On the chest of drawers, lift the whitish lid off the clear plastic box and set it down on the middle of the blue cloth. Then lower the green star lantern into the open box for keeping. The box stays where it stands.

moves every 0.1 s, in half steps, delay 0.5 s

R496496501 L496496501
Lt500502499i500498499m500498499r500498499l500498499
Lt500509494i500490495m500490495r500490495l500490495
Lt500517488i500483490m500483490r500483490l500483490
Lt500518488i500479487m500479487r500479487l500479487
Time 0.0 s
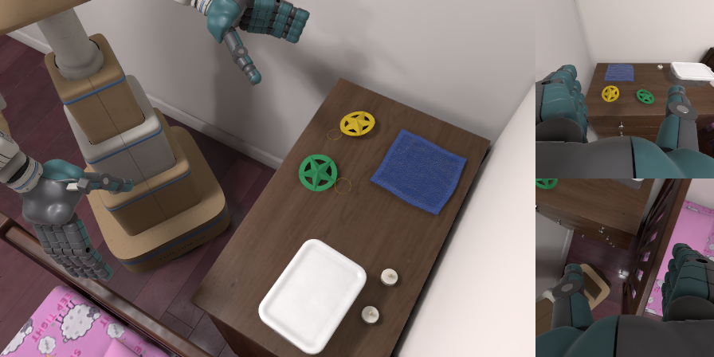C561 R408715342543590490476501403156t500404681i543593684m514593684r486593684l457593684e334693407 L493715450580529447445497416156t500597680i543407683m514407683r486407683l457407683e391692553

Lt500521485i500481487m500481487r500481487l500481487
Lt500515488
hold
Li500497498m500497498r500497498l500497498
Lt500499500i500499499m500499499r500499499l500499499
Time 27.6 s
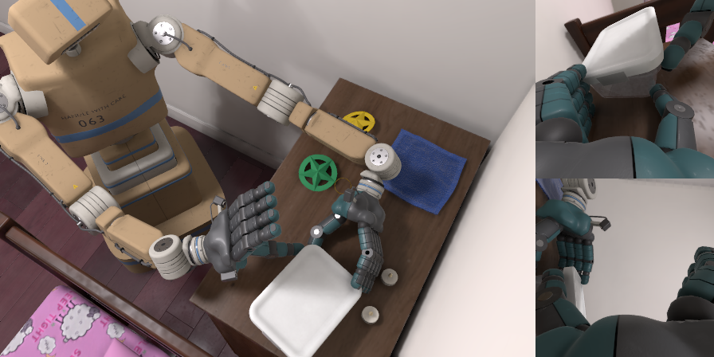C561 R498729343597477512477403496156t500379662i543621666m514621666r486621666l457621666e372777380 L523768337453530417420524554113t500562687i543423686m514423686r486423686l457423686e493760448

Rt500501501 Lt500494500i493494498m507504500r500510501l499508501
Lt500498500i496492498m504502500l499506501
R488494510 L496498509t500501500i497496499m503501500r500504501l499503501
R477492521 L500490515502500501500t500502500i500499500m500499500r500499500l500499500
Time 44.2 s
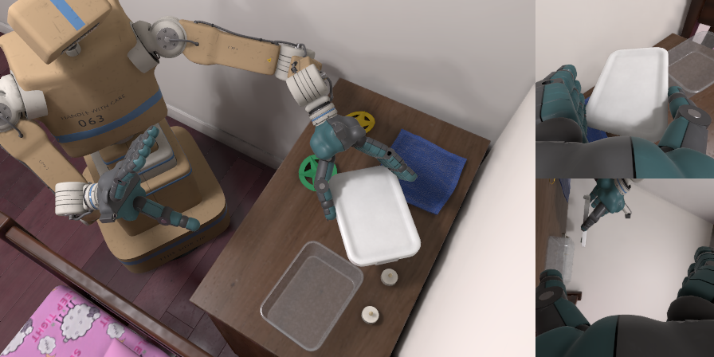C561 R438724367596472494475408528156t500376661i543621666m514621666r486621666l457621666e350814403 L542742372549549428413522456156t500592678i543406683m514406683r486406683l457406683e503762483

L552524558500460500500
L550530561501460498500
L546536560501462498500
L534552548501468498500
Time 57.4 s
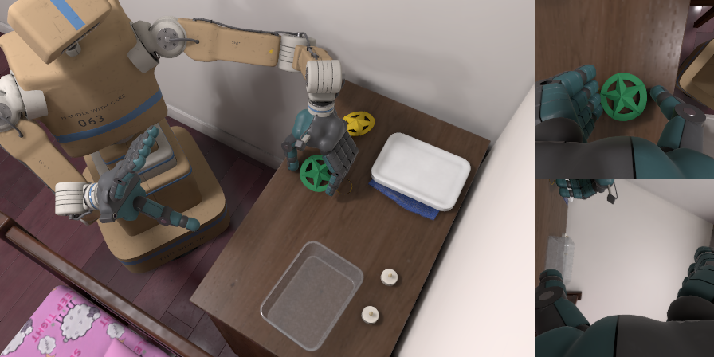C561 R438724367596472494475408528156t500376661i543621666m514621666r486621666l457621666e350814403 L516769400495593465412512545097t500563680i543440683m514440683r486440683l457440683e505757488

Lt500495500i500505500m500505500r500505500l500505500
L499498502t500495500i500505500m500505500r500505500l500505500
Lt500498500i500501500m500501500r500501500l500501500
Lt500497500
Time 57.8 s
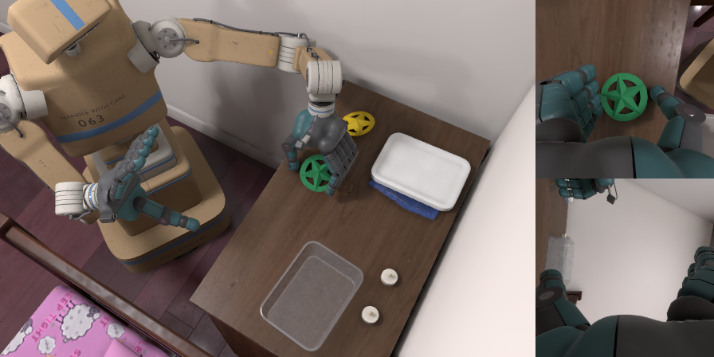C561 R438724366596472494475408528156t500376661i543621666m514621666r486621666l457621666e350814403 L516769400495594465412512546095t500562680i543441683m514441683r486441683l457441683e505757487

hold
Lt500496500i500501500m500501500r500501500l500501500
L498496501
L498494501
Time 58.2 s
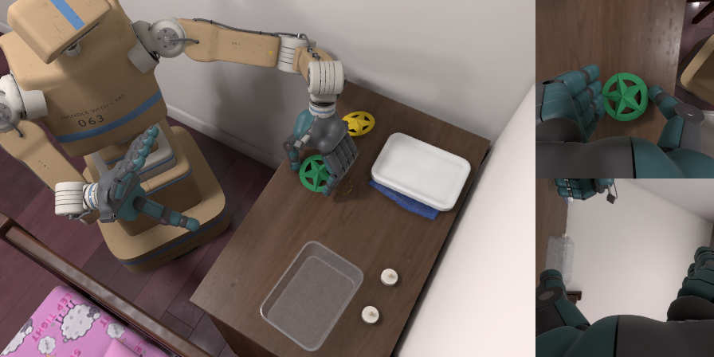C561 R438724366596472494475408528156t500376661i543621666m514621666r486621666l457621666e350814403 L516769400494594465414513549086t500558680i543447683m514447683r486447683l457447683e505757487

L498490501l500502500
L497484503498500501500i500502500m500502500r500502500
L497478503496500501500
L497472503494500500500t500497500i500502500m500502500r500502500l500502500
L497468503t500499500i500501500m500501500r500501500l500501500
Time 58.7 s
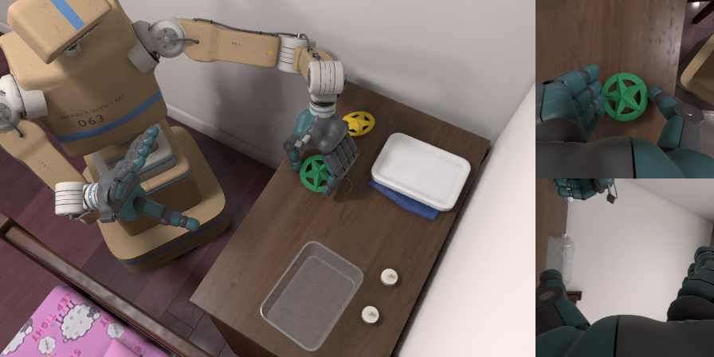C561 R438724366596472494475408528156t500376661i543621666m514621666r486621666l457621666e350814403 L516769400494594465414513549085t500557680i543446683m514446683r486446683l457446683e505757487

L497478503496500501500
L498490501498500501500
hold
hold
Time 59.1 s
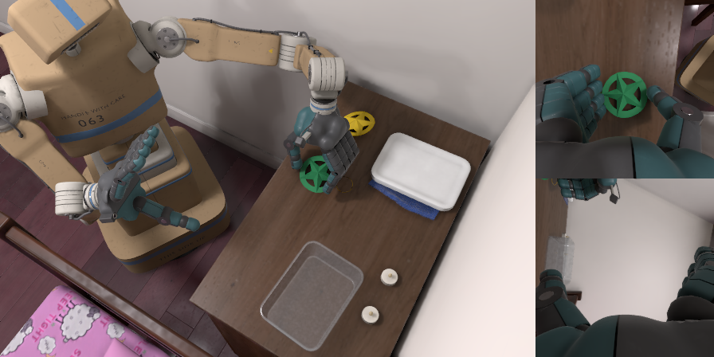C561 R438724367596472494475408528156t500376661i543621666m514621666r486621666l457621666e350814403 L516766400493593463414513549082t500555680i543448683m514448683r486448683l457448683e505756487

L496498501502500499500t500501500i500499500m500499500r500499500l500499500
L498500499502502501500t500507500i500493500m500493500r500493500l500493500
L498504499502502501500t500509500i500491500m500491500r500491500l500491500
L498510499504502501500i500493500m500493500r500493500l500493500
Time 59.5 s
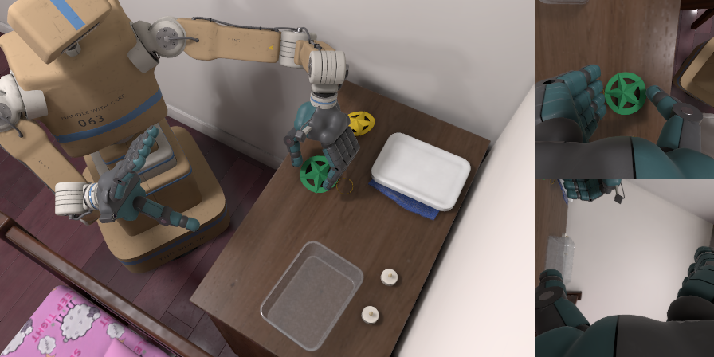C561 R438724366596472494475408528156t500376661i543621666m514621666r486621666l457621666e350814403 L516763400493592462414514549080t500555680i543448684m514448684r486448684l457448684e505753489

L498516499
L498518499502502501500
L498514501
L498508501
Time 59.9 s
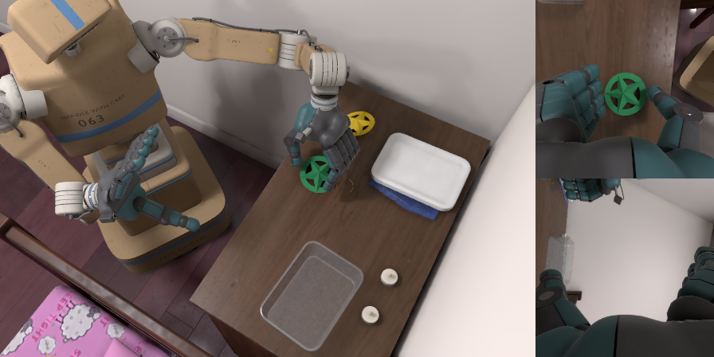C561 R438724366596472494475408528156t500376661i543621666m514621666r486621666l457621666e350814403 L516764399492592463414513550086t500557680i543445684m514445684r486445684l457445684e505754487

hold
hold
hold
hold
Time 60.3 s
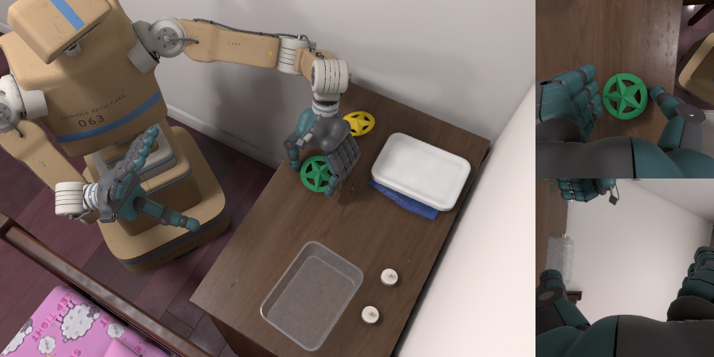C561 R438724366596472494475408528156t500376661i543621666m514621666r486621666l457621666e350814403 L516768399491593465415511551096t500563680i543440684m514440684r486440684l457440684e505757485

hold
L497498503
Ll500499500
hold
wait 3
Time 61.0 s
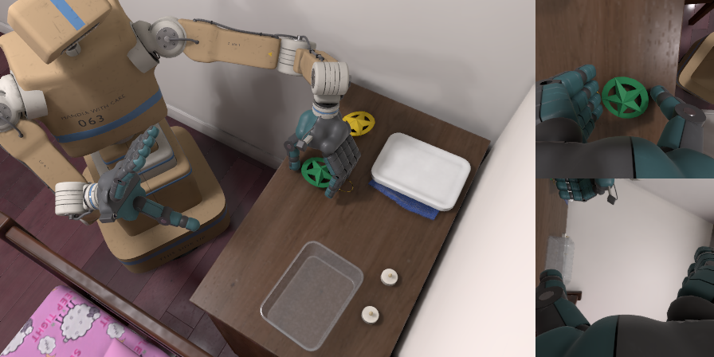C561 R438724366596472494475408528156t500376661i543621666m514621666r486621666l457621666e350814403 L516769399491593465415511551097t500563680i543440684m514440684r486440684l457440684e505757485

hold
hold
hold
hold
Ll500499500
hold
hold
hold
hold
hold
hold
hold
hold
hold
hold
hold
hold
hold
hold
Ll500498500
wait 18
Ll500499500
hold
L496486501
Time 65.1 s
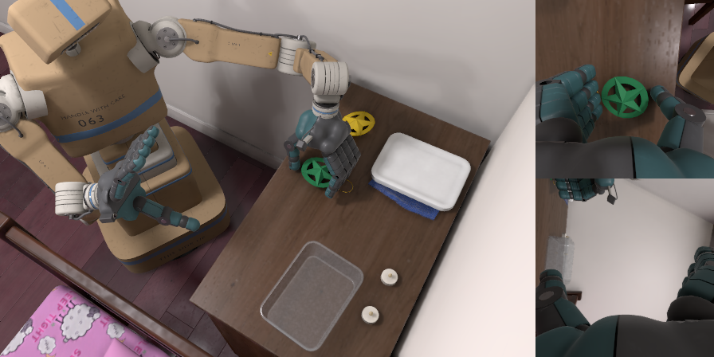C561 R438724366596472494475408528156t500376661i543621666m514621666r486621666l457621666e350814403 L516769399491593465415511551097t500563680i543440684m514440684r486440684l457440684e505757486

L494476500498500501500
L484470494496500499500
L470470488494500500500l500499500
L450476477494500502500l500500499
L440486471494500502500l500500499
L449498475494500502500l500500499
L464504483l500499500
L481512493l500499500
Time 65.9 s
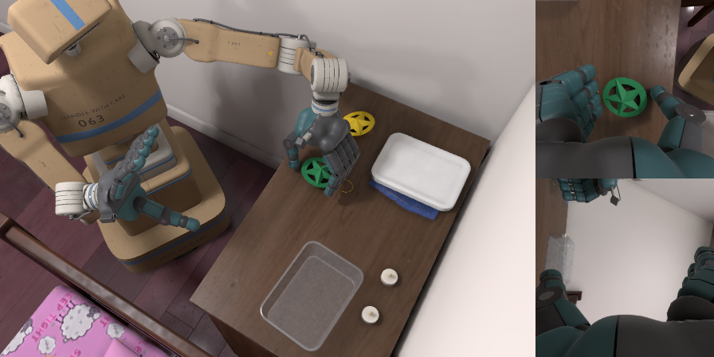C561 R438724366596472494475408528156t500376661i543621666m514621666r486621666l457621666e350814403 L515765398491593464415512551097t500563680i543440684m514440684r486440684l457440684e505756485

L491516498l500499500
L497516503l500499500
L499510502l500500501
L499502502l500500501
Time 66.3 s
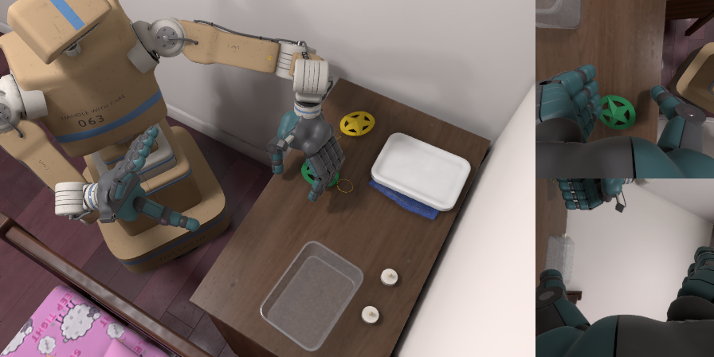C561 R438724366596472494475408528156t500376661i543621666m514621666r486621666l457621666e350814403 L505763393491591460415513550097t500563680i543440683m514440683r486440683l457440683e504758480

Ll500501500
L496486501l500500499
L501478504l500500499
L515474515501500498500l500499500
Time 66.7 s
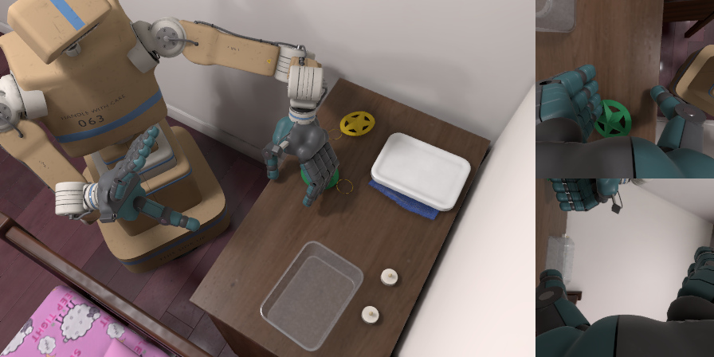C561 R438724366596472494475408528156t500376661i543621666m514621666r486621666l457621666e350814403 L503767392490591460415513550097t500563680i543440683m514440683r486440683l457440683e503761481

L530478527504500499500l500499500
L548484536504500499500l500499500
L556492543506500498500l500499500
L546500537506500498500l500499500
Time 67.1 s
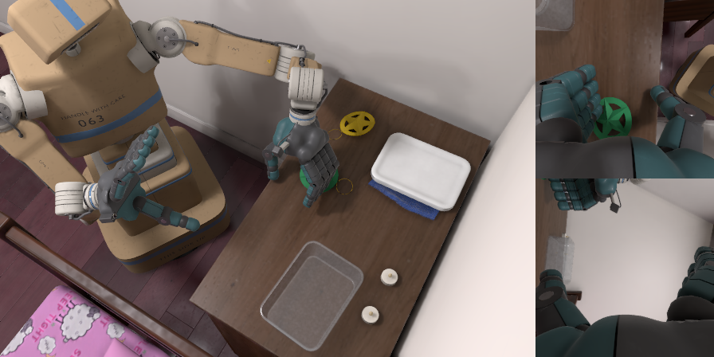C561 R438724366596472494475408528156t500376661i543621666m514621666r486621666l457621666e350814403 L503766392490591460415513550097t500563680i543440684m514440684r486440684l457440684e503760480

L530502525504500501500l500499500
L512500513l500499500
L502498506l500499500
Ll500499500
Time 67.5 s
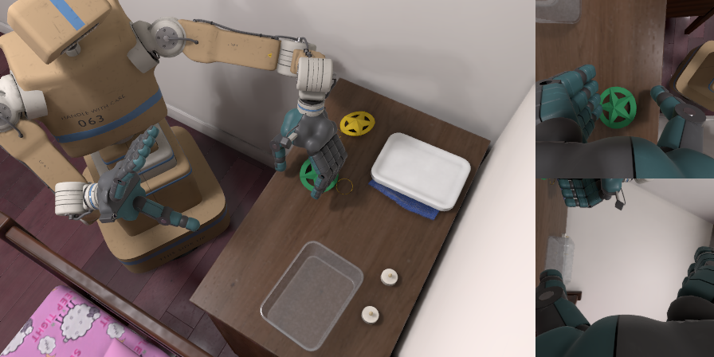C561 R438724367596472494475408528156t500376661i543621666m514621666r486621666l457621666e350814403 L509763396490592461415512551097t500563680i543440683m514440683r486440683l457440683e505756484

Ll500499500
L496498501l500499500
L495506504l500499500
L493514504l500499500
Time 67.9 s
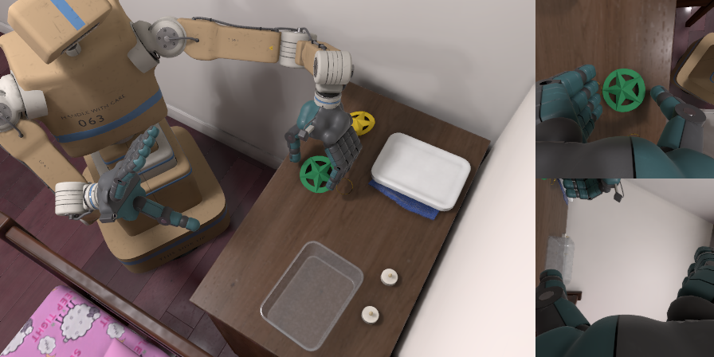C561 R438724366596472494475408528156t500376661i543621666m514621666r486621666l457621666e350814403 L517764402490593464415510551097t500563680i543440684m514440684r486440684l457440684e505753488

L493516504l500499500
L492512502l500499500
L489506499l500499500
L485502498l500499500
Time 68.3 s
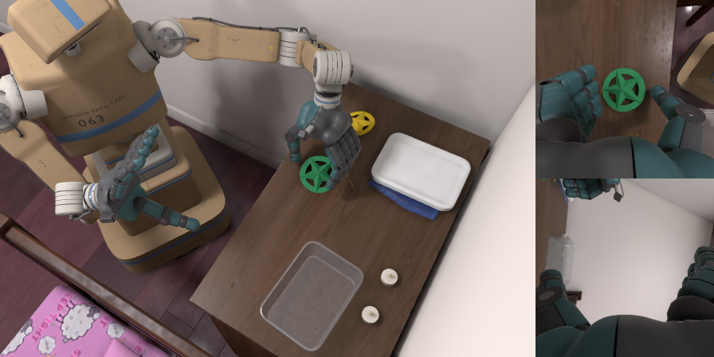C561 R438724366596472494475408528156t500376661i543621666m514621666r486621666l457621666e350814403 L517764402490593464415511551097t500563680i543440684m514440684r486440684l457440684e505753489

L481498497l500499500
L478496496l500499500
L478494496l500499500
L476496496498500501500l500499500
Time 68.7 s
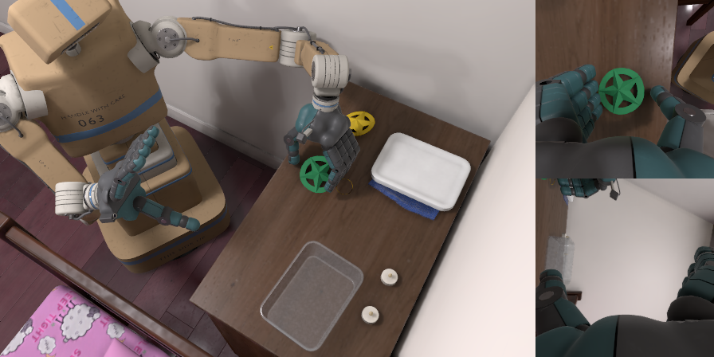C561 R438724367596472494475408528156t500376661i543621666m514621666r486621666l457621666e350814403 L516768402490593464415511551097t500563680i543440684m514440684r486440684l457440684e505755491

L476496494l500499500
L476496494498500501500l500499500
L477494494l500499500
L481496497l500499500
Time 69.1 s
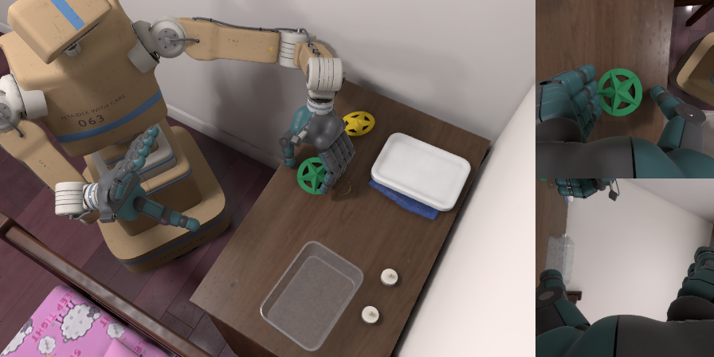C561 R438724366596472494475408528156t500376661i543621666m514621666r486621666l457621666e350814403 L513768401490593464415511551097t500563680i543440684m514440684r486440684l457440684e505756490

L487496499l500499500
Ll500499500
Ll500499500
Ll500499500
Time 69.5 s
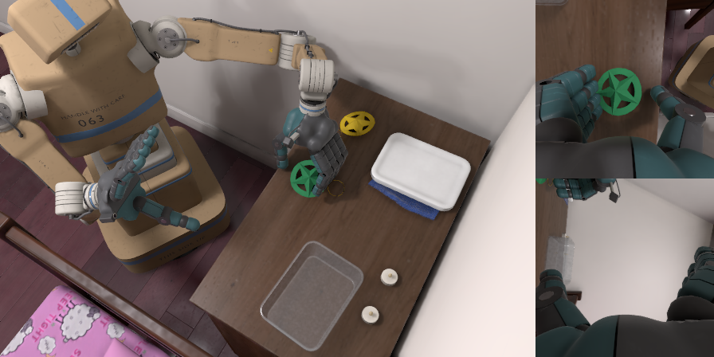C561 R438724367596472494475408528156t500376661i543621666m514621666r486621666l457621666e350814403 L508768400490593463415511551097t500563680i543440684m514440684r486440684l457440684e505757489

L498496501l500499500
L499496496498500499500l500499500
L497496490l500499500
L496496485498500501500l500499500
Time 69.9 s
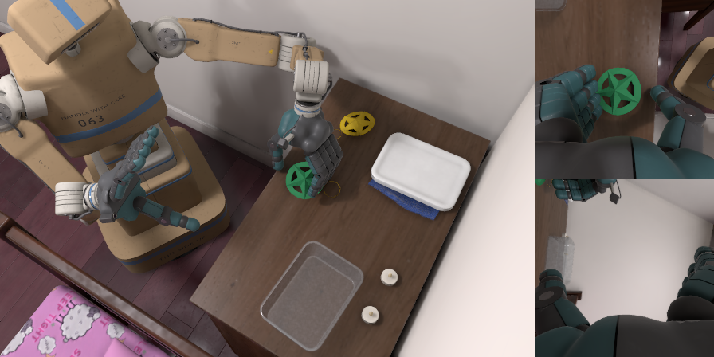C561 R438724366596472494475408528156t500376661i543621666m514621666r486621666l457621666e350814403 L506768399490592463415511551097t500563680i543440684m514440684r486440684l457440684e505758489

L493496481498500501500l500499500
L487496483496500501500l500499500
L484494486l500499500
L478494489l500499500
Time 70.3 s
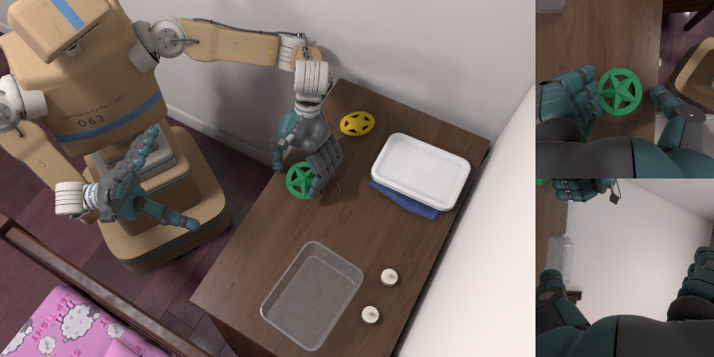C561 R438724366596472494475408528156t500376661i543621666m514621666r486621666l457621666e350814403 L506768398490592462415512551097t500563680i543440684m514440684r486440684l457440684e505758488

L475496492498500501500l500499500
L477498498496500501500l500499500
L477498500l500499500
L480496502l500499500
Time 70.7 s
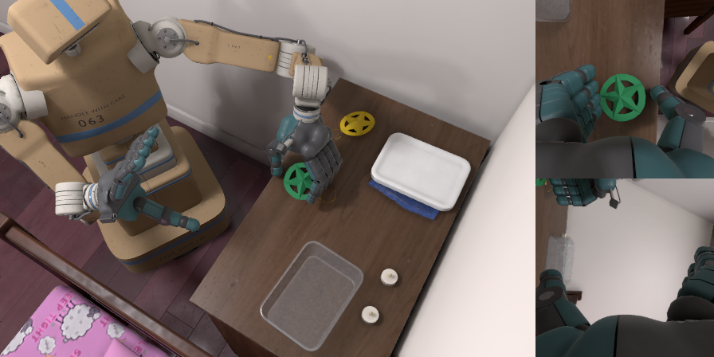C561 R438724366596472494475408528156t500376661i543621666m514621666r486621666l457621666e350814403 L504768395489591461415512551097t500563680i543440684m514440684r486440684l457440684e504760484

L482494501498500501500l500499500
Ll500499500
Ll500499500
Ll500499500
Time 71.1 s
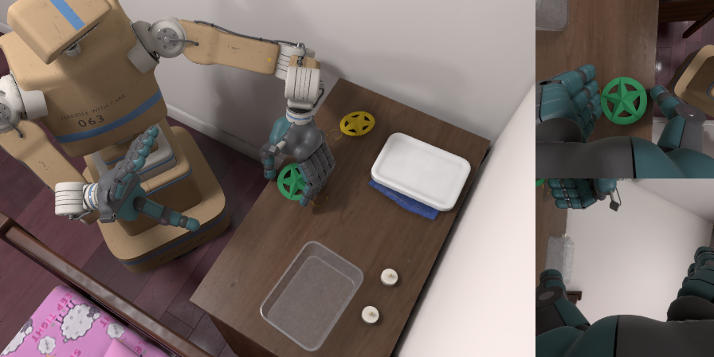C561 R438724366596472494475408528156t500376661i543621666m514621666r486621666l457621666e350814403 L500768393489591459414512550097t500563680i543440684m514440684r486440684l457440684e503761483

Ll500499500
L496496501499500498500l500499500
L491498498499500496500l500499500
L488500495498498494500l500499500
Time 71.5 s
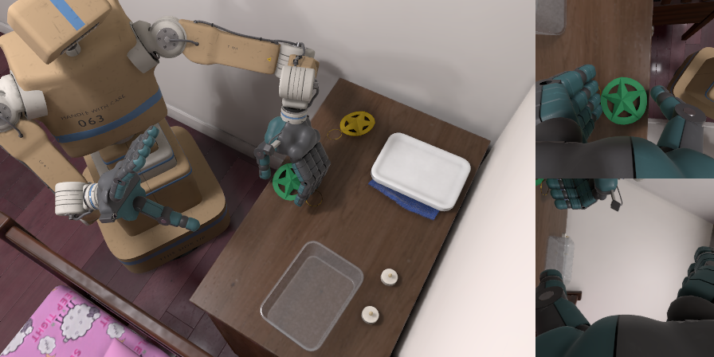C561 R438724366596472494475408528156t500376661i543621666m514621666r486621666l457621666e350814403 L497768393489590459414513550097t500563680i543440684m514440684r486440684l457440684e503762483

L486502494500496492500l500499500
L488502493500496492500l500499500
L493500496500498494500l500499500
L496498501498502494500l500499500
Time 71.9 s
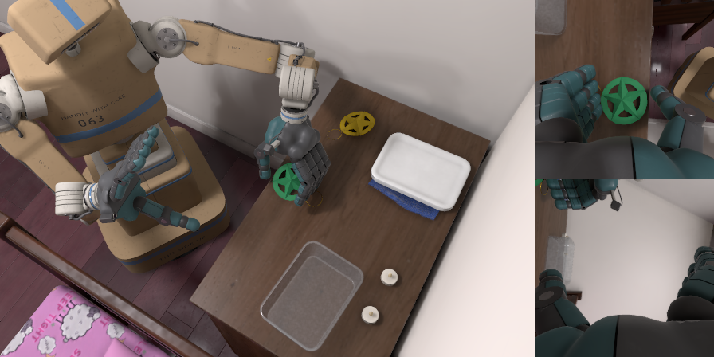C561 R438724366596472494475408528156t500376661i543621666m514621666r486621666l457621666e350814403 L497768393490590458415514550097t500563680i543440684m514440684r486440684l457440684e503762483

L501498504500504494500l500499500
L504500505500504494500l500499500
Ll500499500
L499496502499500498500l500499500
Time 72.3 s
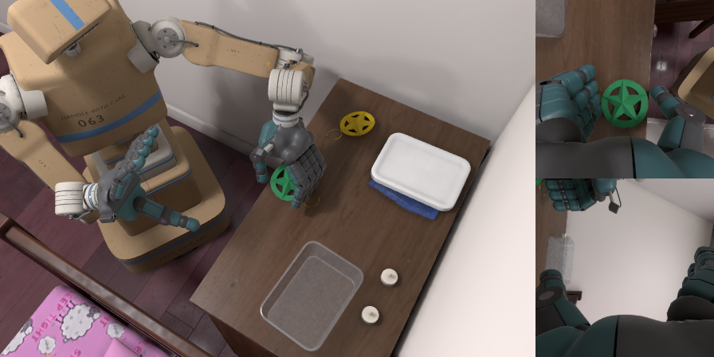C561 R438724366596472494475408528156t500376661i543621666m514621666r486621666l457621666e350814403 L495769391496591458414518548097t500563680i543440684m514440684r486440684l457440684e502765480

L497496503l500499500
Ll500499500
Lt500496500i500503500m500503500r500503500l500503500
Lt500495500i500505500m500505500r500505500l500505500
